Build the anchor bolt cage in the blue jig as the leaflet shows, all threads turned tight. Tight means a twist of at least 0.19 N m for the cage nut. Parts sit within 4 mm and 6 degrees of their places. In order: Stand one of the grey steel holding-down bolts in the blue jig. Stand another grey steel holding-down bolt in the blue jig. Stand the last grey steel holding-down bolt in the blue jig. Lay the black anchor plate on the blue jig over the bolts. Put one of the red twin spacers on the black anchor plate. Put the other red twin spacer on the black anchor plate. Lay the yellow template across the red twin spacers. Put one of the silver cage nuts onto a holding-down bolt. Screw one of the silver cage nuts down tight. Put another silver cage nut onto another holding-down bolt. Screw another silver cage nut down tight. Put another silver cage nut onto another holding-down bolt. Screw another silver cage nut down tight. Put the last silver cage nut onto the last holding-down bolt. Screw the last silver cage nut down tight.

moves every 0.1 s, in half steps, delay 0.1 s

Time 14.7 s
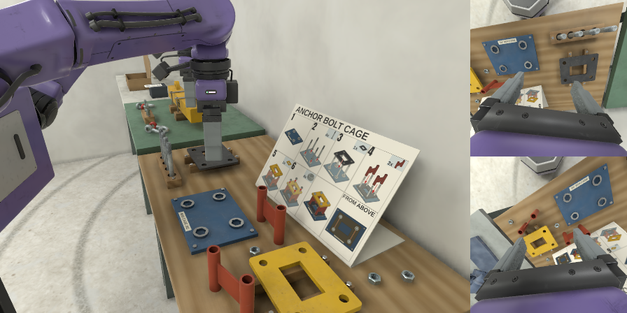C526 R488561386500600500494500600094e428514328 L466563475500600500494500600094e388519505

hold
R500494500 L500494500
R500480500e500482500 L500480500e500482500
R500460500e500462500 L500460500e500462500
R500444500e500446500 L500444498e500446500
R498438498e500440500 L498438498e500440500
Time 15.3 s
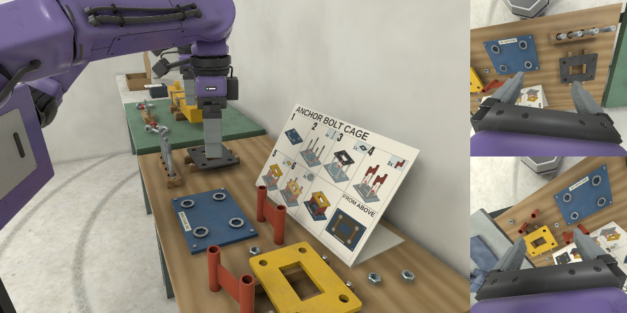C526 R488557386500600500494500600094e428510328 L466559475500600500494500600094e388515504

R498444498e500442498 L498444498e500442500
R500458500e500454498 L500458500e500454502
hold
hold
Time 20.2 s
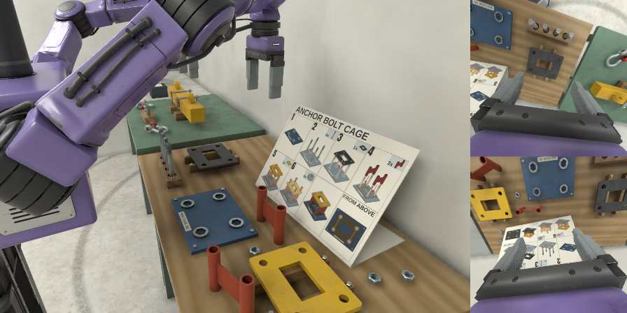C526 R515549440500600500456500590094e485501363 L459551513500600500454500589092e375507509

R536558376500624500500 L465590430500570500473
R541566358500642500500 L460606418500582500500
R541570352500650500500 L456612412500588500500e469570530
R541572350500654500500 L454614412500590500500e475570527
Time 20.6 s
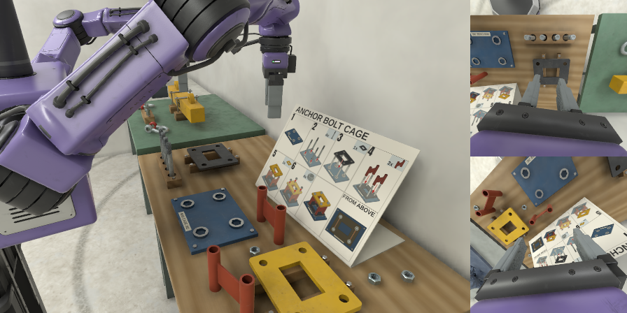C526 R522558421500600500523500597094e490502340 L453565502500600500492500600034e369517514

R541572350500656502500 L454616412500590500500
R541570350500656502500e494524380 L456610416498586500500
R541572350500654502500 L460600422498578500500
R541570354500650500500 L469578439498562500500
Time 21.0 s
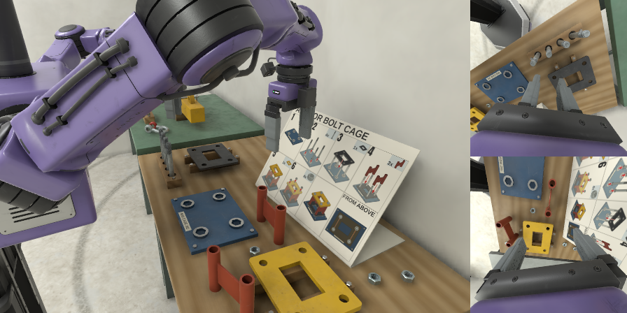C526 R528568400500600500582500557094e491505325 L447581491500600501534499594034e367524516

R540566364498642500500 L478556457500544500500
R531554388498616500500 L487532477500526500500
R522538419498586500500
R514522453498550500500
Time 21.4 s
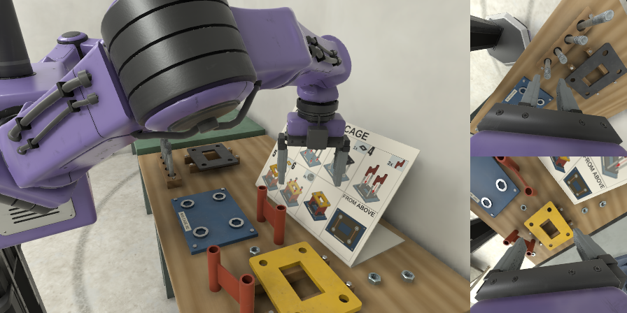C526 R535579377500600501597500477094e488511307 L443592482500600500560500580034e367529517

hold
hold
L500500500
R500500500500502500500
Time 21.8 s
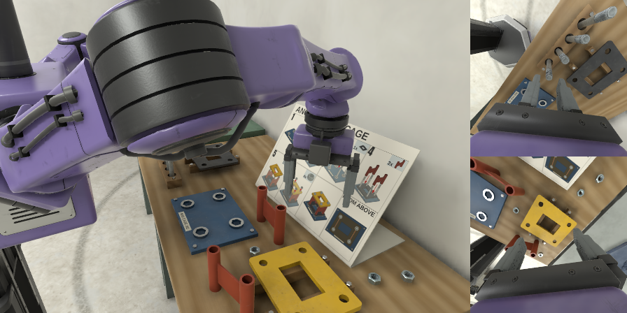C526 R536581373500600500593500462094e488512305 L443593482500600500561500579034e367529517

hold
hold
hold
L500522500
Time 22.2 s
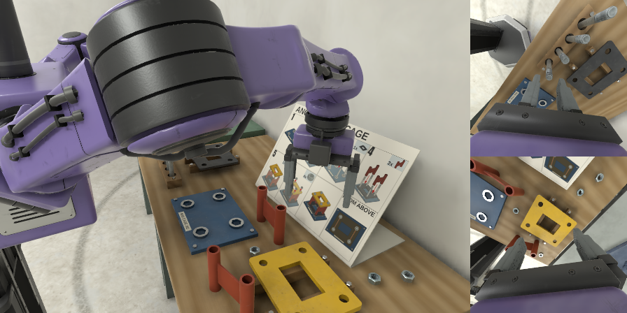C526 R536581373500600500592500461094e488512305 L443593482500600500561500579034e367528517

L500544502
L500564500
L500572500
L500568500
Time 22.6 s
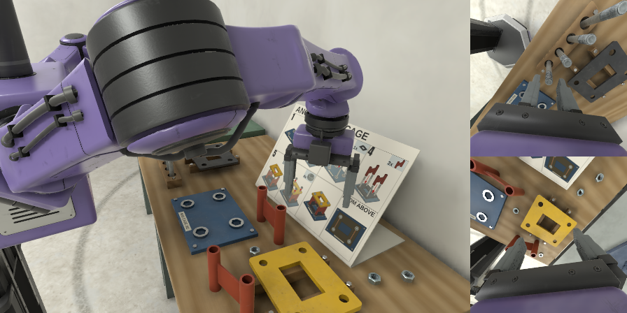C526 R536581373500600500592500461094e488512305 L443599482500600500561500579034e368530518

L500560500
L500540500
hold
hold
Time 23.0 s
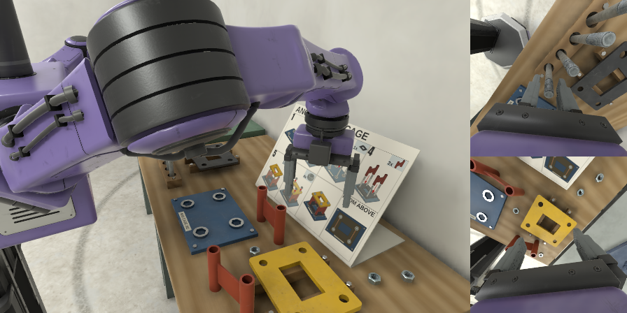C526 R536581373500600500592500461094e488512305 L443608482500600500561500579034e370532518

hold
hold
L500500500500500500466
hold
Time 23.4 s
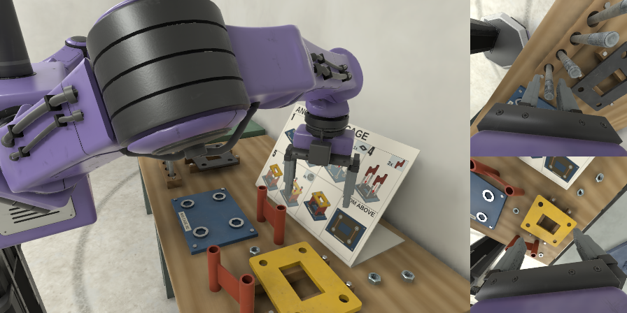C526 R536581373500600500592500461094e488512305 L443609482500600500561500579017e371532519

hold
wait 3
L500470500
L500438500e486492497
L508412492
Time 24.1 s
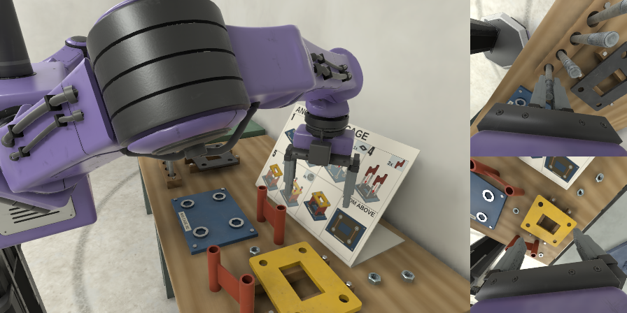C526 R536581373500600500592500461094e488512305 L443607482500600500561500579015e370531518

L517406479
L538438454
R500500498 L563474429
L585506404e639442471
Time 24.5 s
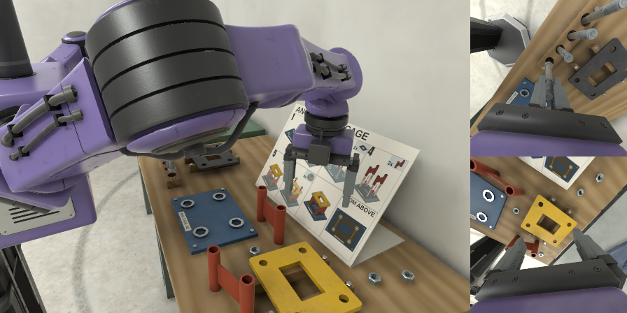C526 R536581373500600500592500461094e488512305 L446595478500600500561500579015e376524517

L603518385e664452456
L610518373e673462438
L614514364e669472424
L614510362e660482410
